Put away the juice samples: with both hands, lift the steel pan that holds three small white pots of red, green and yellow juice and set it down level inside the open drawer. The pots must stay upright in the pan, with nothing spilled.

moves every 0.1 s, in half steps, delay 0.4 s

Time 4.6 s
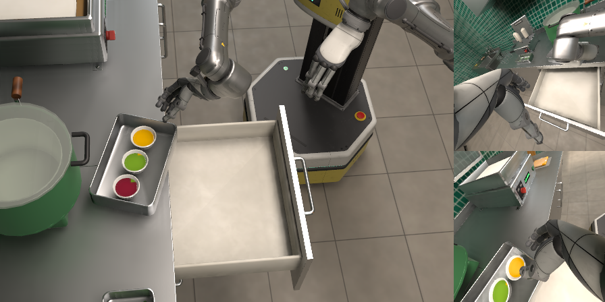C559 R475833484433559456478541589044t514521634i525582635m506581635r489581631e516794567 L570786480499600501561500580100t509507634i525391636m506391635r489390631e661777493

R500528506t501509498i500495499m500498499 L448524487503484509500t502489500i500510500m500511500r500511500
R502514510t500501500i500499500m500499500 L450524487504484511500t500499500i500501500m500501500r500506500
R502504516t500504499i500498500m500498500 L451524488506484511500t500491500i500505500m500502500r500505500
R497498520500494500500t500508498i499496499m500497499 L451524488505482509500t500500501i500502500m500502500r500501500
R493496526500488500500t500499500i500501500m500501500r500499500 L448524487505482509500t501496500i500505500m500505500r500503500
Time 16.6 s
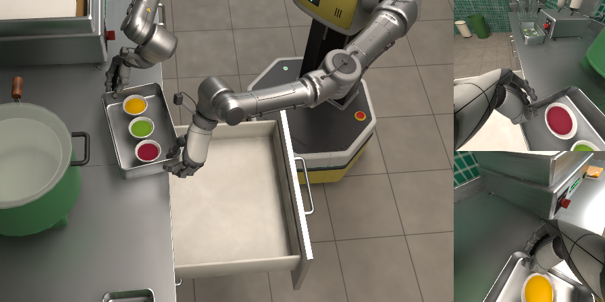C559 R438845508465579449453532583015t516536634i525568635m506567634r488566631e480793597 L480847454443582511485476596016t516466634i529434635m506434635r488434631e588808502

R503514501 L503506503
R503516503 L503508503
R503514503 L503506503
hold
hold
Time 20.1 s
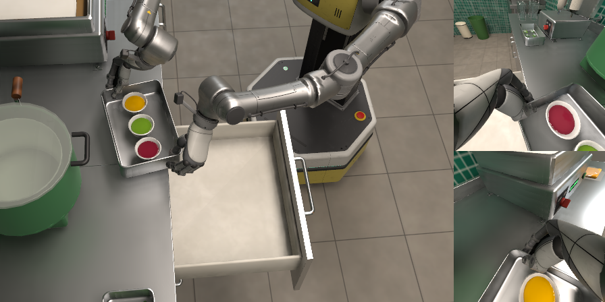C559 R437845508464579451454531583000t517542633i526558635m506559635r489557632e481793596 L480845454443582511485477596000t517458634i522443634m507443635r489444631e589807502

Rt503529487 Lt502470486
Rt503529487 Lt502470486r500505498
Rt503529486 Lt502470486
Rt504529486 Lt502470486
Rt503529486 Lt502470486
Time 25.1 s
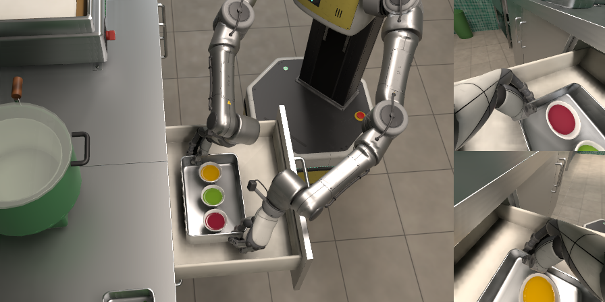C559 R494892483455579459471530591000t517542633i526558635m507559635r489557631e521824561 L525892421446582521504477597000t517458634i524443635m506443634r489444631e625838486

Rt500499500i500501500m500501500r500501500 Lt500501500i500499500m500499500r500499500
L500498504
Rt500499500i500501500m500501500r500501500 Li500499500m500499500r500499500
Rm500501500r500501500 Lt500500499i500499500m500499500r500499500
Rt499497500i500503500m500504500r500504500 Lt500503500i500496500m500496500r500496500
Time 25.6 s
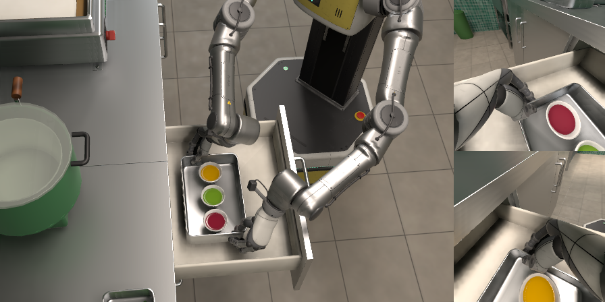C559 R494892483455579459471530591001t517541633i525558635m507559635r489557631e521824561 L525892421446582521504478597000t517459634i525443635m507443635r489444631e625838486

Rt499493500i500509499m500509500r500509500 Lt499508500i500491500m500491500r500489500
Rt498491500i500513499m499511500r500513499 Lt498510500i500488500m500489500r500488500
Rt499494500i499509500m499507500r500509500 Lt499507500i500491500r500491500
Ri499503500 Li500496500r500495500
Ri499499501
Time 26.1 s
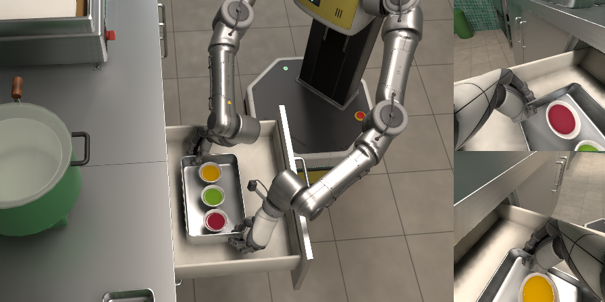C559 R494892483455579458470531590006t517539634i526561635m507562635r489560632e520824562 L525892421446582522504477597005t517461634i525440635m507440635r489441631e625839486

R500490504 L501490504
R500470504 L500472504t500499500
R500442506 L500444504
R500412506 L502412506500500500500
R504394511 L505392509
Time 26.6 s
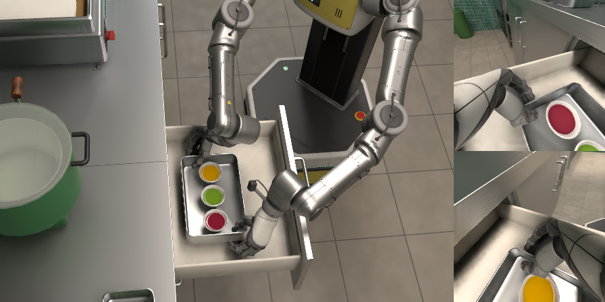C559 R494892483455579458470531590024t515531634i525572635m506572635r489572631e520824562 L525892421446582522504477597025t515470634i525429635m507429635r489428631e625839486

R511386519 L511386517
R519390529 L519388529
R531398542 L531394542
R535410549 L538408550
R534430545e489440521 L535430547
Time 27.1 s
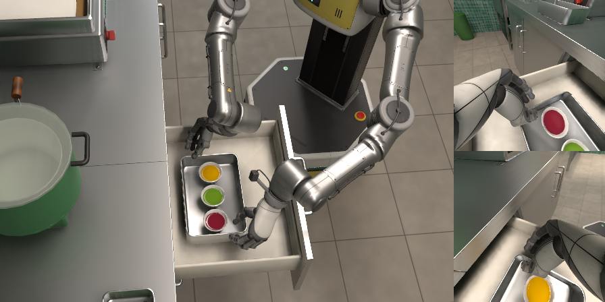C559 R494876484455579458470532590024t515531634i525571636m506572635r489572631e517813563 L525877422446582521504477597024t515470634i525429635m507429635r489428631e627830484

R526454535e500452513 L526454535
R512478521e504476505 L513478519
hold
hold
hold
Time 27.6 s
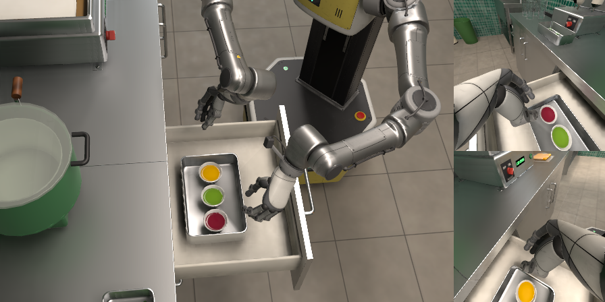C559 R501852493455578457470532590024t515531634i525571636m506572635r489572631e509795570 L533853431446582521504478597024t515469634i525429635m507429635r489428631e640818482

hold
L502496506
L500496504
R500498504 L498496505
hold
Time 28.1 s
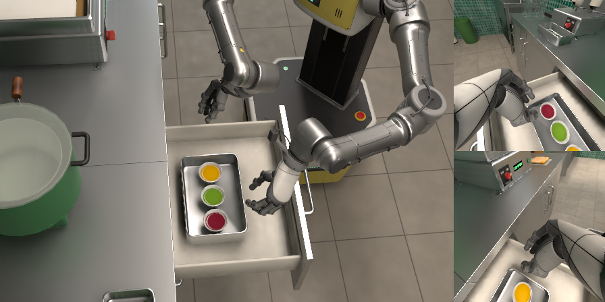C559 R503850495455579458470532590024t515531634i525571636m506572635r489572631e509791571 L534850433446582522504477597024t515469634i525429635m507429635r489428631e642816482

hold
hold
hold
hold
hold
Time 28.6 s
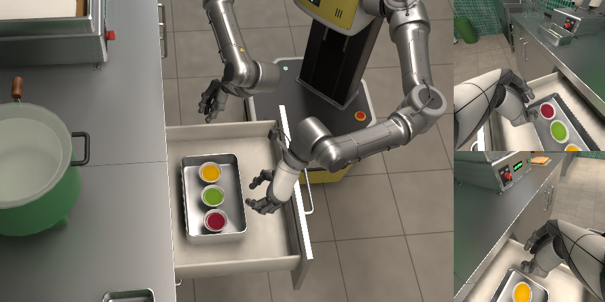C559 R503850495455579458470531590024t515531634i525571636m506572635r489572631e509791571 L534850433446582522504477597024t515469634i525429635m507429635r489428631e642816482

hold
hold
hold
hold
hold
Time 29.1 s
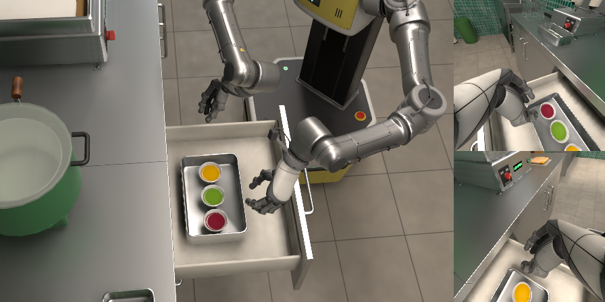C559 R503850495455579458470531590024t515531634i525571636m506572635r489572631e509791571 L534850433446582522504477597024t515469634i525429635m507429635r489428631e642816482

hold
hold
hold
hold
hold
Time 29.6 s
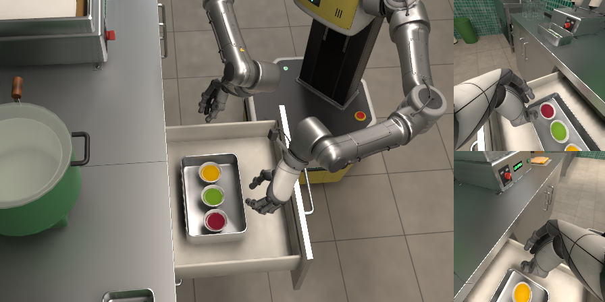C559 R503850495455579458470531590024t515531634i525571636m506572635r489572631e509791571 L534850433446582522504477597024t515469634i525429635m507429635r489428631e642816482

hold
hold
hold
hold
hold
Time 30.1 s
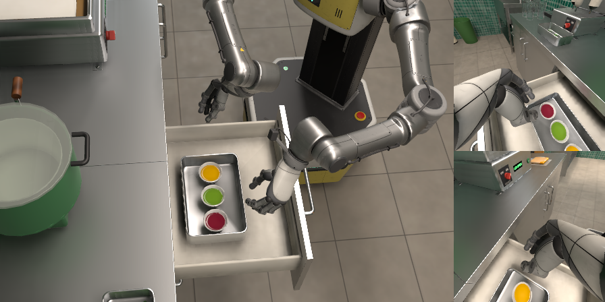C559 R503850495455579458470531590024t515531634i525571636m506572635r489572631e509791571 L534850433446582522504477597024t515469634i525429635m507429635r489428631e642816482

done
